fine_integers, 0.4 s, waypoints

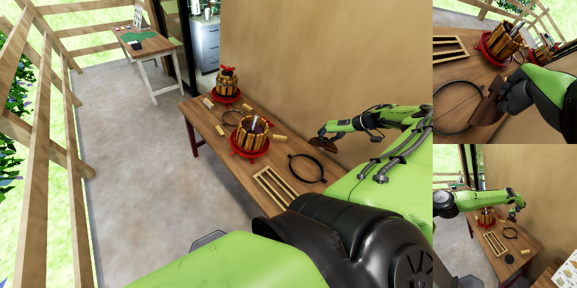R 319 -694 217, 3 -19 -98, 82 57 -9, 12, tips 15 33 124, 24 60 125, 6 59 126, -10 43 56. Base. Head -23 53. Camera 118 -29 763, 56 -24 -79, -39 -92 0
31926,-69416,21712,13910,26807,-2400,1163,1501,3254,12421,2374,5951,12508,600,5884,12564,-996,4274,5570,0,0,0,-4002,9194

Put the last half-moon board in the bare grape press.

31754,-69632,21677,13915,26803,-2392,0,1614,4502,12076,2292,5428,12330,554,5265,12269,-994,4278,5563,-2015,-58,578,-3989,9197
